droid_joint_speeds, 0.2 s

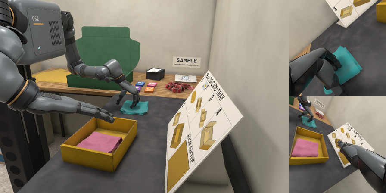R joints 101 122 -124 117 136 -34 -61, 436 -428 181, 10 8 -99, 74 66 13, 28, tips 58 103 74, 33 143 97, 6 153 101, -22 144 97. L joints -6 26 -36 119 -5 -73 43, 448 142 20, -7 0 -100, -100 1 7, 63, tips 11 20 118, 25 -60 124, 6 -60 125, -14 -68 121. Torso joints 705. Base. Camera 680 -813 444, -14 92 -35, 99 16 1

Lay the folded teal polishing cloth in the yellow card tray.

[0.00, 0.00, 0.00, 0.00, 0.00, 0.00, 0.00, 0.71, 0.000, 0.000, 0.000, 0.000, 0.000, 0.000, 0.000, 0.000, 0.000, 0.000, 0.000, 0.000, 0.00, -0.01, -0.01, -0.04, -0.01, 0.04, 0.01, 0.34, 0.000, 0.000, 0.000, 0.000, 0.000, 0.000, 0.000, 0.000, 0.000, 0.000, 0.000, 0.000, 0.000, 0.000, 0.000, 0.00]
